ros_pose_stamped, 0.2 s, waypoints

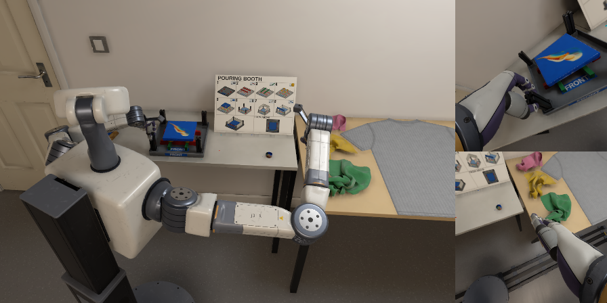R 541 -391 1054, -24 48 -84, 85 -31 -42, 29, tips 55 104 74, 26 141 100, 4 153 102, -18 145 98, -40 123 85. L 531 298 911, 5 3 -100, -89 -46 -5, 19, tips 15 -31 124, 24 -64 126, 6 -65 125, -10 -42 56, -22 -42 51. Base. Camera -362 -614 1846, 67 37 -65, 48 -88 -1
right_pose: {position: {x: 0.5407, y: -0.3909, z: 1.0538}, orientation: {x: -0.809, y: -0.517, z: -0.029, w: 0.280}}
right_gripper: {position: 0.0287}
right_thumb: {thumb_x: 0.0552, thumb_y: 0.1036, thumb_z: 0.0742}
right_index: {index_x: 0.0262, index_y: 0.1411, index_z: 0.1001}
right_middle: {middle_x: 0.0041, middle_y: 0.1535, middle_z: 0.1020}
right_ring: {ring_x: -0.0180, ring_y: 0.1451, ring_z: 0.0978}
right_little: {little_x: -0.0395, little_y: 0.1225, little_z: 0.0849}
left_pose: {position: {x: 0.5307, y: 0.2984, z: 0.9108}, orientation: {x: -0.854, y: 0.520, z: -0.012, w: 0.024}}
left_gripper: {position: 0.0186}
left_thumb: {thumb_x: 0.0146, thumb_y: -0.0308, thumb_z: 0.1243}
left_index: {index_x: 0.0238, index_y: -0.0639, index_z: 0.1256}
left_middle: {middle_x: 0.0063, middle_y: -0.0648, middle_z: 0.1253}
left_ring: {ring_x: -0.0103, ring_y: -0.0423, ring_z: 0.0558}
left_little: {little_x: -0.0221, little_y: -0.0416, little_z: 0.0509}
base: {forward: 0.0000, left: 0.0000, turn_left: 0.000}

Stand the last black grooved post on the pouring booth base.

right_pose: {position: {x: 0.5409, y: -0.3910, z: 1.0539}, orientation: {x: -0.809, y: -0.517, z: -0.030, w: 0.280}}
right_gripper: {position: 0.0285}
right_index: {index_x: 0.0264, index_y: 0.1434, index_z: 0.0969}
right_middle: {middle_x: 0.0041, middle_y: 0.1526, middle_z: 0.1028}
right_ring: {ring_x: -0.0181, ring_y: 0.1452, ring_z: 0.0979}
left_pose: {position: {x: 0.5307, y: 0.2984, z: 0.9058}, orientation: {x: -0.854, y: 0.520, z: -0.013, w: 0.024}}
left_gripper: {position: 0.0037}
left_thumb: {thumb_x: 0.0168, thumb_y: -0.0484, thumb_z: 0.1185}
left_index: {index_x: 0.0220, index_y: -0.0547, index_z: 0.1228}
left_middle: {middle_x: 0.0054, middle_y: -0.0575, middle_z: 0.1226}
left_ring: {ring_x: -0.0105, ring_y: -0.0425, ring_z: 0.0557}
left_little: {little_x: -0.0215, little_y: -0.0417, little_z: 0.0513}
base: {forward: 0.0001, left: -0.0002, turn_left: 0.000}
